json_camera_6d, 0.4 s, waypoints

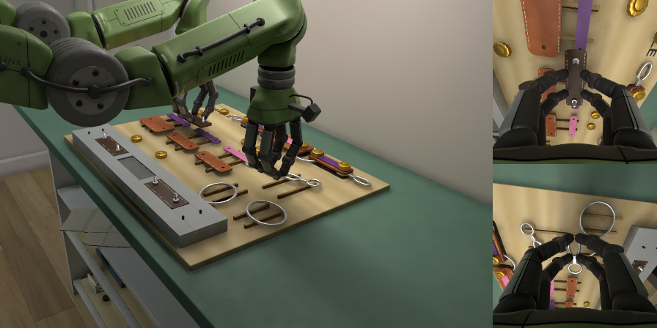R 45 6 828, -2 90 44, -73 29 -62, 1, tips 19 -8 146, 18 8 146, -18 9 146, -18 -11 147. L -125 -120 1120, -2 90 43, 77 -27 58, 16, tips 18 15 146, 18 -17 147, -18 -17 146, -18 18 146. Base. Camera 442, 2 -90 -43
{"right": {"position": [0.045, 0.006, 0.828], "rotation": [0.688, 0.326, -0.648, -0.725, 0.291, -0.624], "gripper": 0.001, "thumb": [0.019, -0.008, 0.146], "index": [0.018, 0.008, 0.146], "middle": [-0.018, 0.009, 0.146], "ring": [-0.018, -0.011, 0.147]}, "left": {"position": [-0.125, -0.120, 1.120], "rotation": [-0.640, -0.344, 0.687, 0.768, -0.266, 0.582], "gripper": 0.016, "thumb": [0.018, 0.015, 0.146], "index": [0.018, -0.017, 0.147], "middle": [-0.018, -0.017, 0.146], "ring": [-0.018, 0.018, 0.146]}, "base": [0.000, 0.000, 0.000]}

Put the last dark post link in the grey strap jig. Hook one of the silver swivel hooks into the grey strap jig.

{"right": {"position": [-0.036, 0.029, 0.776], "rotation": [0.630, 0.345, -0.696, -0.776, 0.257, -0.576], "gripper": 0.000, "thumb": [0.019, -0.001, 0.143], "index": [0.018, -0.003, 0.141], "middle": [-0.018, -0.003, 0.141], "ring": [-0.018, 0.002, 0.141]}, "left": {"position": [-0.179, -0.058, 0.987], "rotation": [-0.611, -0.353, 0.709, 0.791, -0.246, 0.560], "gripper": 0.001, "thumb": [0.018, 0.006, 0.142], "index": [0.018, -0.002, 0.141], "middle": [-0.018, -0.006, 0.141], "ring": [-0.018, 0.005, 0.141]}, "base": [0.000, 0.000, 0.000]}
